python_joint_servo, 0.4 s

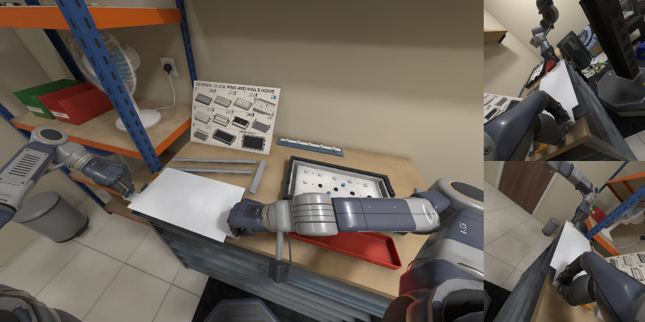R joints 45 82 -92 135 58 -54 32, 315 -2 59, 10 12 -99, 42 89 15, 0, tips 15 40 124, 24 51 126, 7 52 125, -10 43 56, -22 42 50. L joints 62 81 -77 52 120 -110 -107, 458 384 58, 1 -17 -98, 25 95 -17, 0, tips 13 -42 123, 21 -52 125, 4 -54 125, -10 -43 56, -22 -42 51. Torso joints 492. Base. Camera 117 -1 512, 73 -3 -68, -3 -100 0
right.servo_j([0.788, 1.426, -1.614, 2.358, 1.012, -0.951, 0.551])
right.gripper.move(0.000)
right.move_thumb(0.015, 0.040, 0.124)
right.move_index(0.024, 0.051, 0.126)
right.move_middle(0.007, 0.052, 0.125)
right.move_ring(-0.010, 0.043, 0.056)
right.move_little(-0.022, 0.042, 0.050)
left.servo_j([1.089, 1.418, -1.341, 0.914, 2.100, -1.919, -1.867])
left.gripper.move(0.000)
left.move_thumb(0.013, -0.042, 0.123)
left.move_index(0.021, -0.052, 0.125)
left.move_middle(0.004, -0.054, 0.125)
left.move_ring(-0.010, -0.043, 0.056)
left.move_little(-0.022, -0.042, 0.051)
torso.move(0.492)
base.move(0.000, 0.000, 0.000)

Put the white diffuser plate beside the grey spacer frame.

right.servo_j([0.793, 1.325, -1.756, 2.338, 0.830, -0.923, 0.562])
right.move_thumb(0.019, 0.071, 0.107)
right.move_index(0.019, 0.033, 0.117)
right.move_middle(0.004, 0.037, 0.115)
right.move_ring(-0.010, 0.042, 0.056)
right.move_little(-0.021, 0.042, 0.050)
left.servo_j([1.076, 1.366, -1.357, 0.873, 2.041, -1.890, -1.930])
left.move_thumb(0.020, -0.070, 0.108)
left.move_index(0.020, -0.036, 0.117)
left.move_middle(0.005, -0.038, 0.116)
left.move_little(-0.021, -0.041, 0.052)
